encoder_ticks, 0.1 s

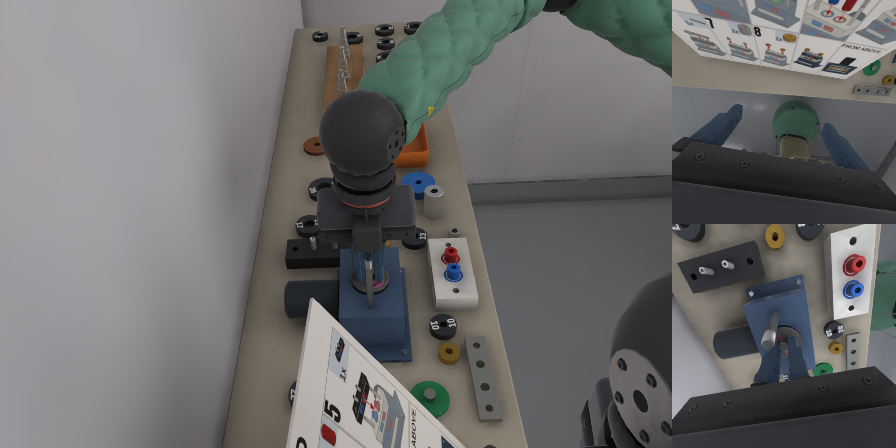R joints 109 37 -99 104 -75 88 -33, 749 -94 90, 0 0 -100, -99 -16 0, 12. L joints 120 61 -89 125 -62 103 -112, 553 264 233, 0 0 -100, 0 -100 0, 110. Torso joints 467. Camera 666 402 633, 18 -72 -67, -98 -17 -8
3286,2466,919,3232,1192,3053,1672,12,3411,2737,1036,3468,1337,3222,770,110,467

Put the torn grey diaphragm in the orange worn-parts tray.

3297,2486,927,3255,1201,3064,1678,0,3411,2737,1036,3468,1338,3223,770,110,467
